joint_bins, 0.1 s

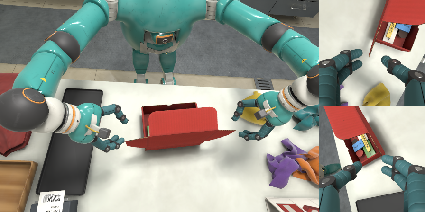R joints 122 50 -40 38 -78 113 -123, 641 -180 269, -7 56 -82, 86 -38 -34, 35, tips 0 -26 146, 12 26 147, -12 25 147. L joints 125 54 -55 52 -80 106 -130, 649 181 245, 5 -32 -95, -96 -29 5, 34, tips 0 26 145, 12 -25 146, -12 -25 147. Torso joints 351. Base. Camera 801 -123 742, -42 11 -90, 11 99 7

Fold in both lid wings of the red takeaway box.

129 129 121 140 121 123 118 71 128 128 128 128 128 128 128 128 128 128 128 128 128 128 128 128 68 128 128 128 128 128 128 128 128 128 128 128 128 128
